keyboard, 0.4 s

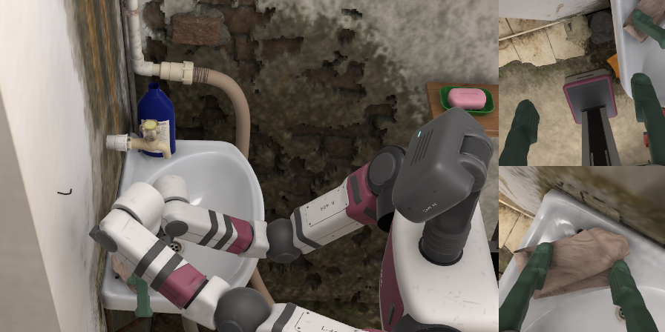R -202 1342 1024, -39 91 -9, -21 0 98, 62. L -151 1191 864, 0 100 0, 3 0 100, 100. Camera 2209, 2 71 70, 100 -3 0

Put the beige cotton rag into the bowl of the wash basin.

R> a2 f9 w1 x10
